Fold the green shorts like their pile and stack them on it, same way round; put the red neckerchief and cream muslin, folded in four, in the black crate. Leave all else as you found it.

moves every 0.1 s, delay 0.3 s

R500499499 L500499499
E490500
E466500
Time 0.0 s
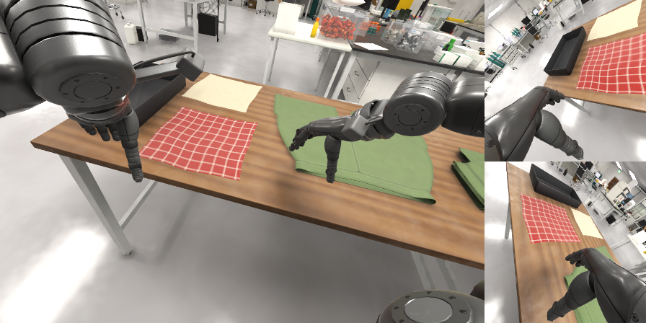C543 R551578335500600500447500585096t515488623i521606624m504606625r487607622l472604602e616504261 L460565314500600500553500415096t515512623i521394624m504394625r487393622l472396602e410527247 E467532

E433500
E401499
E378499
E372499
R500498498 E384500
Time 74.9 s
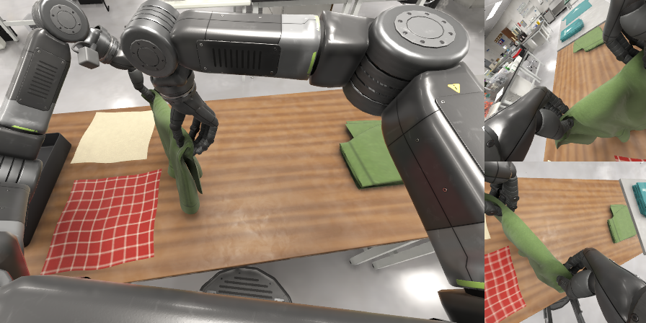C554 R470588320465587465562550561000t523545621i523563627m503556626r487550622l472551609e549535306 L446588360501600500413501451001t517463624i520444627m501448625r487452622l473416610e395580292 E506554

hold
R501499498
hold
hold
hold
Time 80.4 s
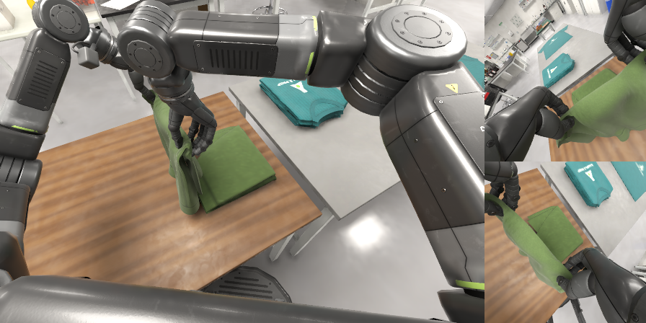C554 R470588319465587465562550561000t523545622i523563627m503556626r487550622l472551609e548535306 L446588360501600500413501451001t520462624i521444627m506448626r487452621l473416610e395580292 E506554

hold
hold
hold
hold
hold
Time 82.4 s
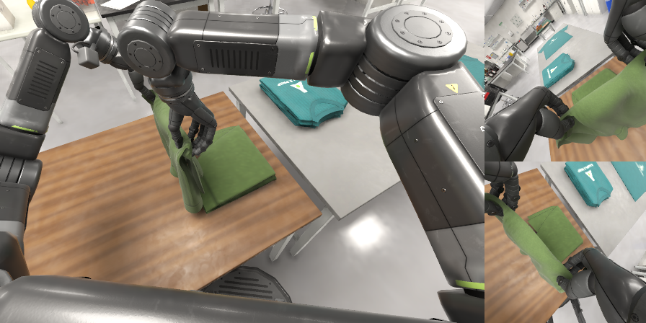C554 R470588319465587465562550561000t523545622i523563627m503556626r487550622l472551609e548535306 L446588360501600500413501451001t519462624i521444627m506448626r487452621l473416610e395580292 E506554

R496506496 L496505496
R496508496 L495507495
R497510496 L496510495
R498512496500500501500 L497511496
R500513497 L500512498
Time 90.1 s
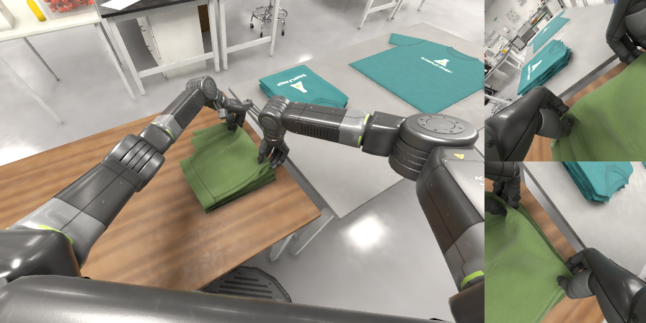C554 R519645348464587465561550561000t522545621i523563627m503556626r487550622l472551609e582570302 L497645390500600500413500450001t519462624i521444627m501448626r487453621l473416610e446590308 E506554

R504502499 L504501500
hold
R502501499500500500500
Lm504514492
hold
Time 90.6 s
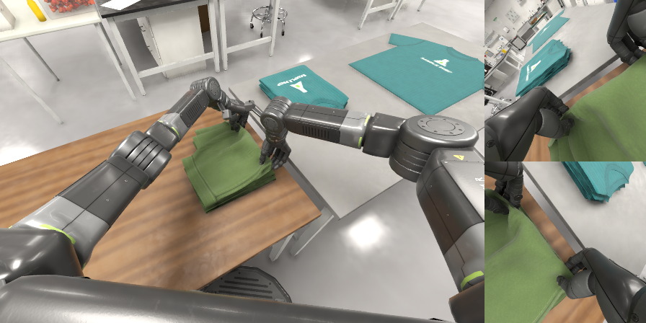C554 R521646349465587465562550561000t522545621i523563627m503556626r487550622l472551609e582570302 L498647390500600500413500450001t519462624i521444627m501448626r487452621l473416610e449589309 E506554

hold
R500499499
hold
hold
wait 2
R501500499500500500500t498527485i497473489m502489494r500501500l500502501 L501500499t501464480i497525488m501512493r500499500l500502500
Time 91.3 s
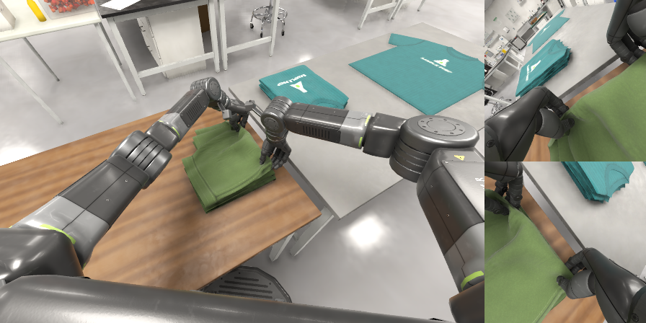C554 R521646349464587465562550561000t522545621i523563627m503556626r487550622l472551609e582570302 L498647390500600500413500450001t519462624i522444627m504448626r487452621l473416610e449589309 E506554

Rt495510495i497486494m501498497r500508501l499508501 Lt498481492i499511495m500501497r499491501l500506500
Rt494489502i500500498m500508499r500517501l499515501 Lt496504499i499494499m499489499r500484501l500510500
Rt493481503i503506499m500512499r501513500l500516500 Lt495512500i499489498m498489498r500480501l499508500
Rt493480502i502507499m500511499r501508499 Lt495515501i499488498m499487499r500489500l500507500
Rt496484501i501506500m500506500r500505499l501506499 Lt497513501i499490499r500494499
Rt499495500i500502500m500501500 Lt499505500i500497500m500496500l501502499
Rt501501500 L499498498499501500500t501500500
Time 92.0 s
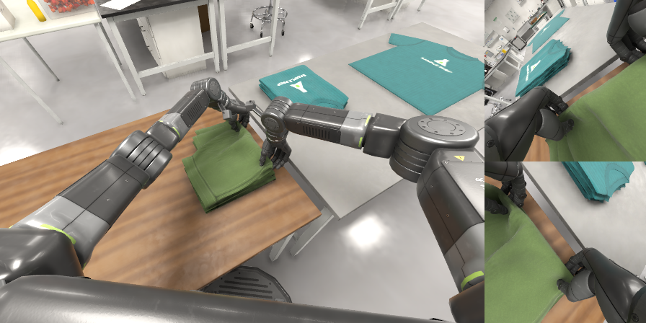C554 R521647348464587465562550561013t517535623i521564625m504563625r487564623l471565610e582570302 L499647390500600500413500450012t517466623i521439626m504438625r487437623l472425610e449589309 E506554

Lt501496500i500499500r500501500l500502500
Ri500499500 L500498499500500500500t501489499i500502500m500502500r500503500l500503500
Lt501483496i500506499m500503499l500503500
Lt501483495i500509498m500505499r500503500l500503500
Lt501492498i500505499r500503500l500503500
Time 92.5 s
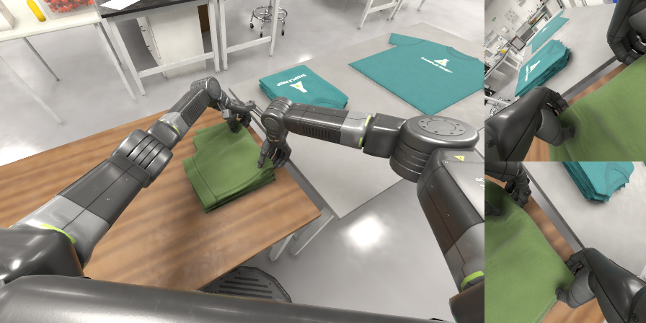C554 R521647348464587465562550561029t515524624i521569625m504569625r487569622l472571609e582570302 L498647390500600499413500451029t515474624i521430625m504431625r487432622l472430609e450588309 E506554

Lt500501501i500501500m500502500l500503500
Lt499505502i500499501r500502500
Lt499505502m500500501r500502500l500502500
Lt500504501i500499500r500502500l500502500
Lt500503501r500502500l500502500
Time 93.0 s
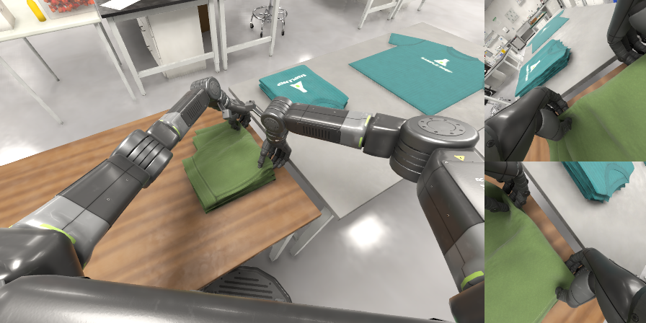C554 R521646348464587465562550561028t515525624i521568625m504568625r487569622l472571609e582570302 L498647390500600500413500451010t516461622i521436624m504435624r487436622l472435609e449588309 E506554

Lm500501500
Lt500502501
Li500500501
Lt500502500
R499499499 L499499498t500501500r500501500
Ll500501500
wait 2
R503498500501500499500t500497500i500504500m500504500r500504500l500504500 L502497499501500498500
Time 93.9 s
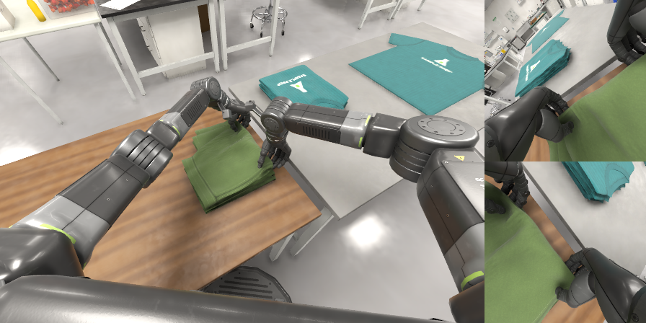C554 R521647348464587465562550561028t515525624i521568625m504568625r487569622l472571609e582570302 L498647390500600500413500451017t515468624i521434626m504436625r487440622l472437609e449588309 E506554

R506498501t500491500i500510500m500509500r500510500l500509500 L504495500503500495500t500504501i500497500m500496501r500495500l500495501
R510495502502500498500t500490500i500510500m500510500r500510500l500510500 L506492501504500493500t500512501i500491500m500490501r500489500l499487501
R511492503503499497500 L506489502505499492500t500516500i500487500m500486500r501484500l498483500
R512486504504497496500 L506485501505498492500t500514500l500486499
R511481503505494496500 L505481499504497493500r500491500l501492499
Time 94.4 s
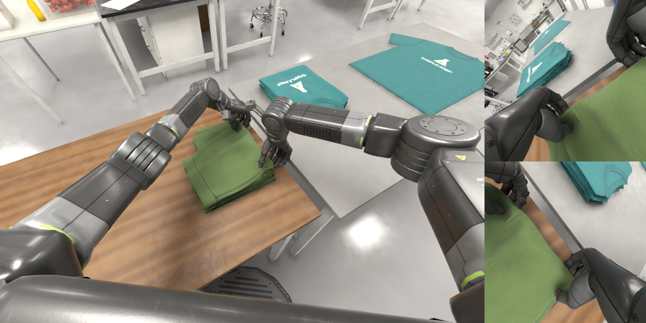C554 R523646349466588466562548562044t515518624i521577625m504576625r487577622l472579609e583570301 L500646391505600503413506451026t515472625i521431626m504431626r487435622l472432610e448590308 E506554

R510477501505492495500 L505478497503495495500t500503500
R509476500506489495500 L503477495502494497500l501499500
R507477498507488495500 L502478493501492499500
R507479495507487495500 L500479492500491500500
R506480493507487496500e514483496 L498480491500490500500
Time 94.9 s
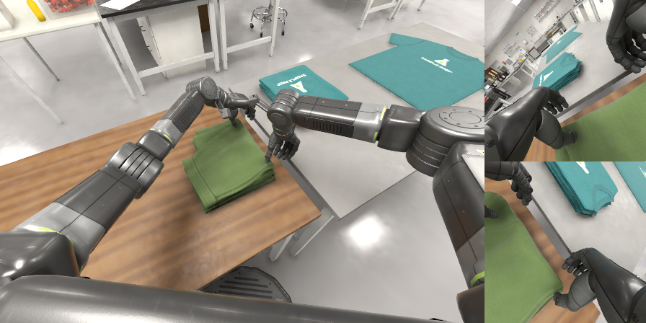C554 R528637351476592470558538572049t515514624i521579625m504579625r487580622l472582609e588564301 L503637391515598510418518446049t515486625i521421626m504421625r487421622l472418609e442595305 E506554

R507480492507486496500 L495480490500490500500
R507480490507486497500 L492481488500489500500
R508481488507486497500 L490481486500489500500
R507483488507487497500 L490484486500489500500
R506486488506489497500 L490486487500491500500
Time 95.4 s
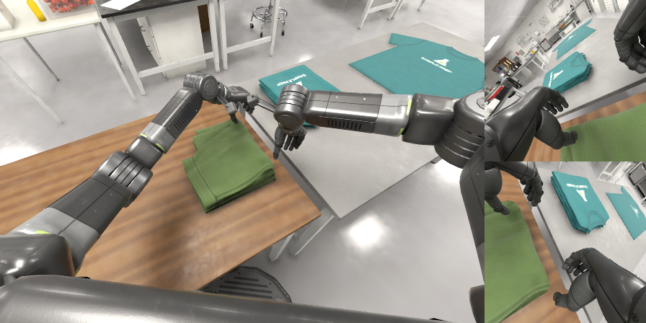C554 R532628348489597478542525587049t515514624i521579625m504579625r487580622l472582609e595556299 L501627387513598512428518433050t515486624i521421626m504421625r487420622l472418609e435598302 E506554

R505489490505492498500 L492489490499493500500
R504493492503494499500 L493492493499496500500
R502496496502497499500 L497496495500498500500
hold
R499498499
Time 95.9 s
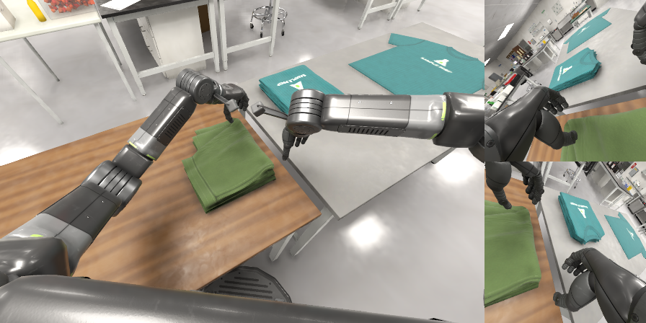C554 R535622344496599486527514595049t515514624i521579625m504579625r487580622l472582609e602552296 L497621382511598514438518423050t515486624i521421626m504421625r487420622l472418609e430601299 E506554

hold
hold
hold
hold
B498503501
B495507502
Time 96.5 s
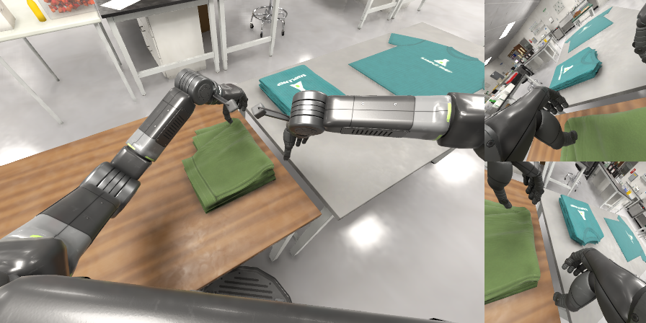C554 R536621344496599487526513596049t515514624i521579625m504579625r487580622l472582609e602552295 L496621382511598514439518423050t515486624i521421626m504421625r487420622l472418609e430601298 E506554

B491513503
B488518504
R497498498 L496498498 B484524506
B481529507
B478533508
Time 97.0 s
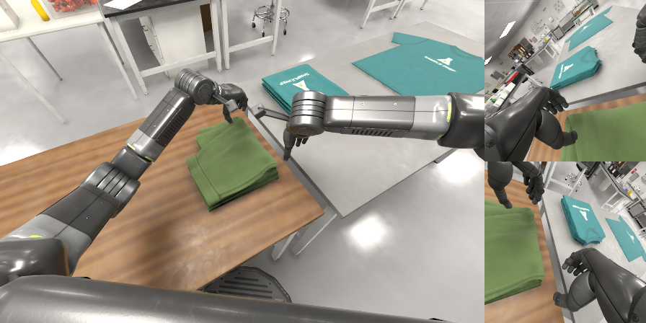C555 R535622343496599487526514596049t515514624i521579625m504579625r487580622l472582609e601552295 L496621381511598514439518423050t515486624i521421626m504421625r487420622l472418609e428601298 E506554

B475537509
B472540510
B469544511
B467548512
B464552513
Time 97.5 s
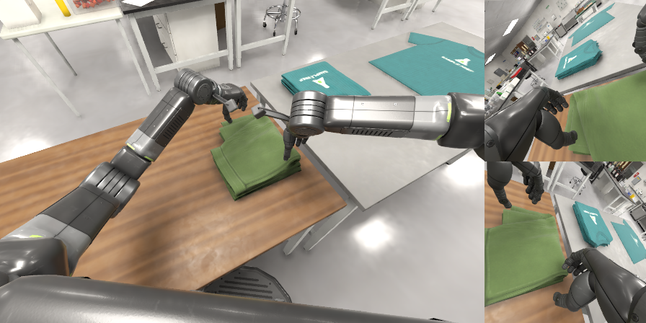C555 R535622343496599487526514596049t515514624i521579625m504579625r487580622l472582609e602552295 L496621381511598514439518423050t515486624i521421626m504421625r487420622l472418609e429601298 E506554

B463554514
B461557515
B461557514
B458560515
B458560515
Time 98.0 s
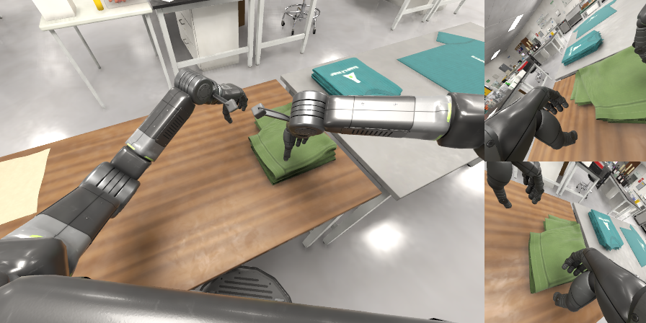C554 R536622343496599487526514596049t515514624i521579625m504579625r487580622l472582609e605552296 L496621381511598514439518423050t515486624i521421626m504421625r487420622l472418609e433601300 E506554

B459560515
B458561515
B459559515
B460558515
B460558514
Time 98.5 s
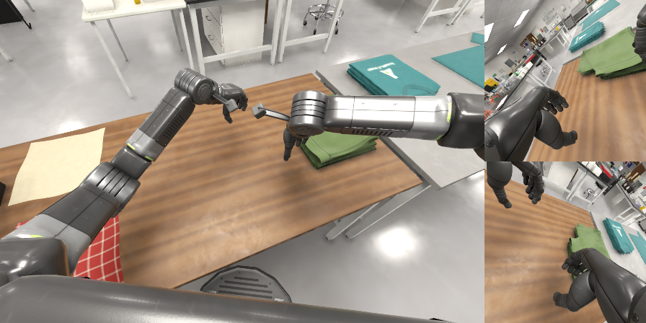C554 R536621344496599487526513596049t515514624i521579625m504579625r487580622l472582609e602552295 L496621382511598514439518423050t515486624i521421626m504421625r487420622l472418609e430601298 E506554

B462555514
B463553513
B465551513
B468547511
B470544511
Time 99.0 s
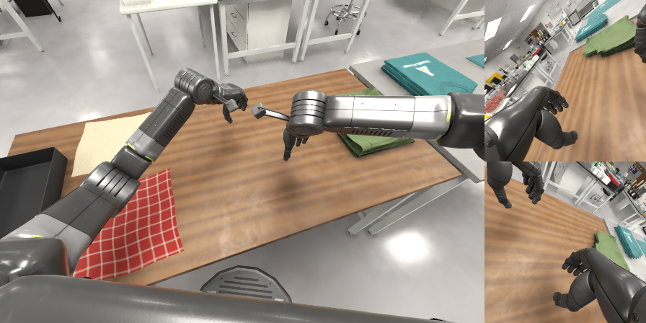C554 R536622344496599487526513596049t515514624i521579625m504579625r487580622l472582609e602552295 L496621382511598514439518423050t515486624i521421626m504421625r487420622l472418609e430601298 E506554

B473540510
B476536509
B479531508
B482526507
B485521505
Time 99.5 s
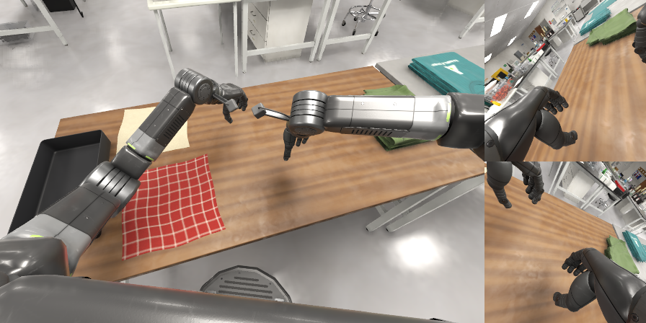C554 R536621344497599487526513596049t515514624i521579625m504579625r487580622l472582609e605552296 L497621382511598514439518423050t515486624i521421626m504421625r487420622l472418609e433601300 E506554

B489517504
B493511503
B496506502
hold
hold
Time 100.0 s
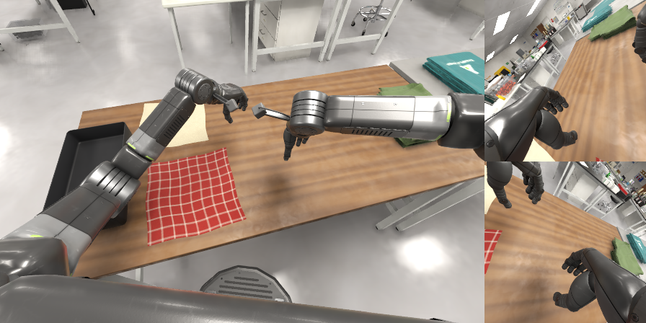C554 R536621344497599487526513596049t515514624i521579625m504579625r487580622l472582609e603552296 L497621382511598514439518423050t515486624i521421626m504421625r487420622l472418609e431601299 E506554

hold
hold
hold
R494500496500498500500t500504500i500497500m500498500r500497500l500497500 L494500497500501500500t500497500i500503500m500503500r500503500l500503500
R490501494501495500500t500505500i500495500m500495500r500495500l500495500 L489501495500502500500t500495500m500501500r500505500l500505500
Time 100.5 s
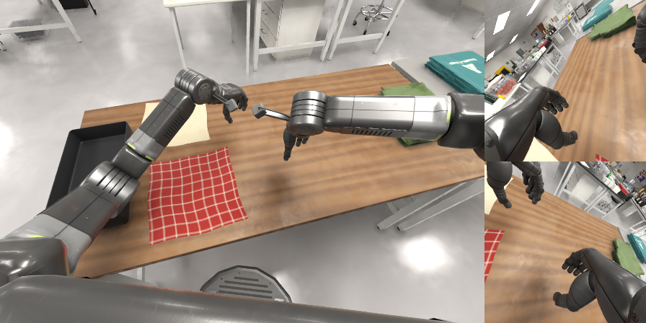C554 R536622344496599487526514596049t515514624i521579625m504579625r487580622l472582609e602552295 L496621382511598514439518423050t515486624i521421626m504421625r487420622l472418609e429601298 E506554

R482503490501491500500t500501500i500499500m500499500 L482503493500503501500t501482497i500509499m500505499
R477504488501488500500t501510499i500495499m500498500 L476504490499504501500t500499500i500501500m500501500
R471505484501485501500t500501500i500499500m500498500 L470505488499505501500t501487497i500509498m500506499
R469506483502484501500t500507500i500495500 L467506487499506501500t499506501i500499500m500501500
R468507482502483500500t499497500i500501500e487505507 L467507487499507501500
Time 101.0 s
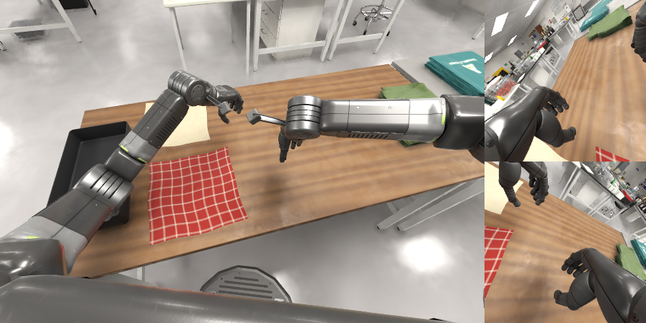C554 R531623341497599488518513598043t515518624i521576625m504577625r487575622l472577609e601553296 L492622380511598514436517425034t516475623i521427625m504425625r487425622l472423609e426602297 E506554

R468507482502482500500t500497500i500501500e484503508 L468507487498507501500m500498501
R470507482502483501500e485503507 L469507488498506501500
R471508482502483501500 L470508489499506502500i500499500
R472507483502482501500 L472508489499506502500
R473507483501482500500 L475507489499506501500
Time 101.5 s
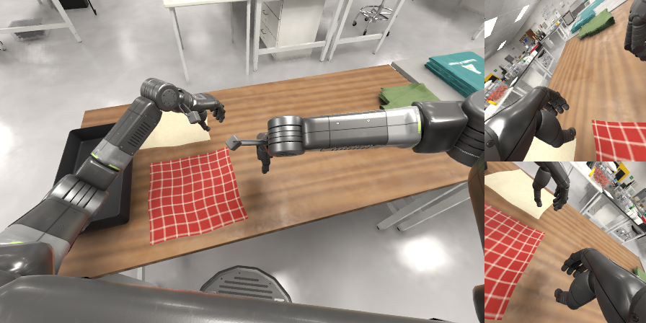C554 R514627333501600490487510599039t515520624i521574625m504574625r487575622l472577609e594556300 L474627373510599510428514432039t515480624i521426625m504425625r487425622l472423609e412602290 E506554

R474508483501482501500 L476507489498506501500
R475508484502483501500 L478508490498506501500
R477508484502483501500 L480508491499507502500
R478507484502483501500e485501505 L483508492499506502500
R479508485501482501500e487501504 L485508492499506502500
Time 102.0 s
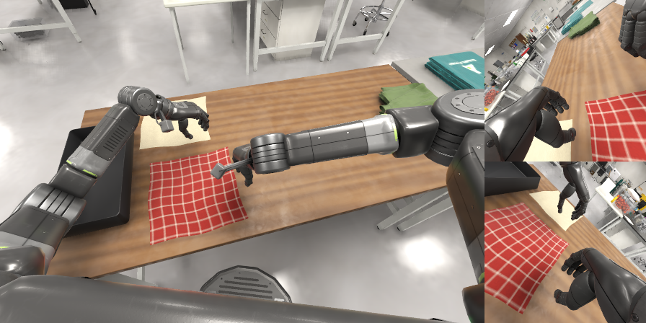C554 R502631325502600493460507591040t515519624i521574625m504574625r487575622l472577609e588558302 L462630369509599507421512439040t514480624i521426625m504425625r487425622l472423609e405601285 E506554

R480507486501483501500 L487508493499506501500
R481508485501483501500 L490507494499506501500
R482509485501483501500 L494508495499505501500
R484508486501483501500 L497508496499505502500
R485508486501482501500 L498509496499505502500
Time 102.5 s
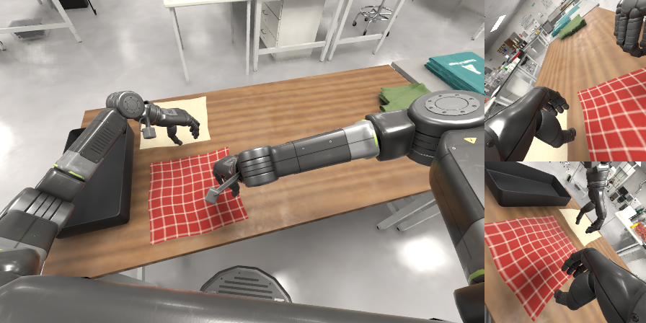C554 R491635318503600496435505576040t515519624i521574625m504574625r487575622l472577609e582560304 L454635365507600505415509448040t514480624i521426625m504425625r487425622l472423609e401600282 E506554

R485509486501482501500 L499508497500505501500
R485509487501483501500e485497504 L499509497500505501500
R486509487500483501500 L500509496500505501500
R487508487500482501500 L500509497499505502500
R488508488500483501500e486500502 L500508497499504502500
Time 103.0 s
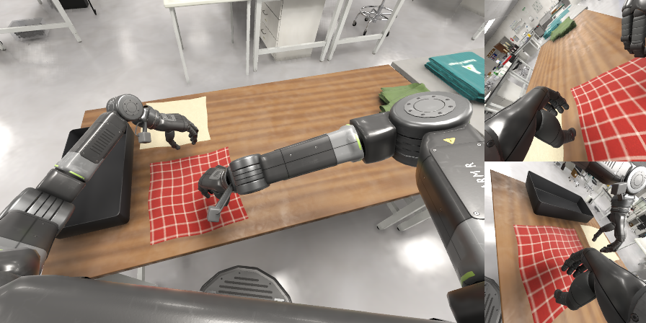C554 R482640311502600499413503550040t515519624i521574625m504574625r487575622l472577609e575561306 L452640364506600503410506456040t514480624i521426625m504425625r487425622l472423609e401600282 E506554

R488509487500483501500e487506501 L500508497500504501500
R489510487500483501500e488509500 L500509497500504501500
R489510487500482501500e487508500 L500510497500505501500
R489510488500482501500e486507500 L500509497500505501500
R490511488500482500500e486507500 L500510497499504501500
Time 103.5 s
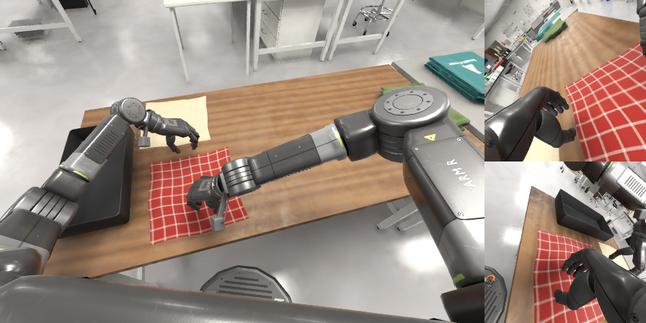C554 R475645305502600499402502522040t515519624i521574625m504574625r487575622l472577609e568562307 L451646362503600501407504463040t514480624i521426625m504425625r487425622l472423609e402601283 E506554

R492510488501482500500e486507500 L500510498499504502500
R493509489501483501500e489510499 L501509498500504502500
R494509490500484501500e494517497 L501508498500504501500
R495507491500486501500e498523495 L501507498500503501500
R497506493500489501500 L501506499500502501500
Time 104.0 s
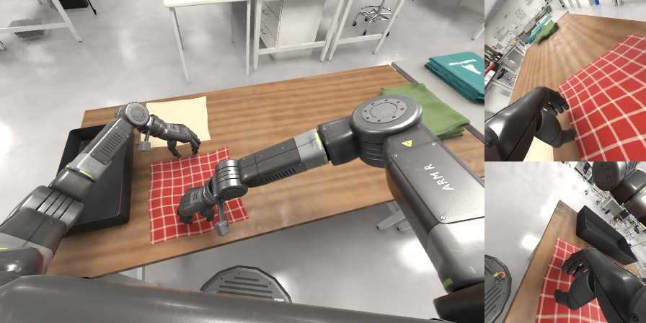C554 R470650300501600500400501494040t515519624i521574625m504574625r487575622l472577609e563564307 L451651362502600500405501470040t514480624i521426625m504425625r487425622l472423609e404601284 E506554

R499504495500492501500 L501504498500502501500
hold
hold
hold
hold
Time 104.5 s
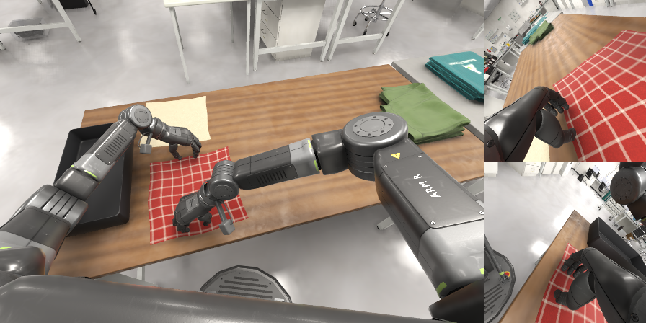C554 R468654297500600499403500475040t515519624i521574625m504574625r487575622l472577609e561573305 L451654361500600500403500475040t514480624i521426625m504425625r487425622l472423609e405602285 E506554

hold
R502499499 L501499500
R502500499 L502499500
R502500500
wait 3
R502501499 L501501499
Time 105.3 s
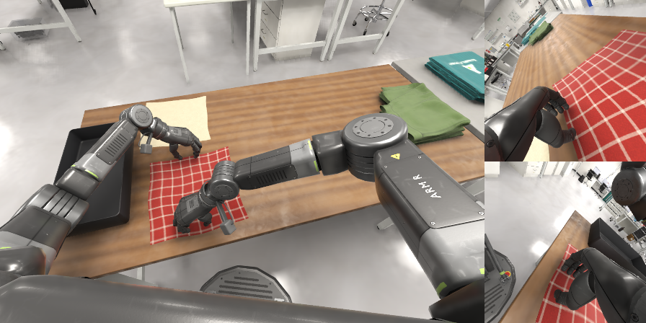C554 R468654297500600500403500475040t515519624i521574625m504574625r487575622l472577609e561573305 L452654361500600500403500475040t514480624i521426625m504425625r487425622l472423609e406602285 E506554

R503505499 L503505500
R504508500 L505508500
R504509500 L505509500
R504508500 L503508500
R502507499 L501507499
R501505499 L501505499
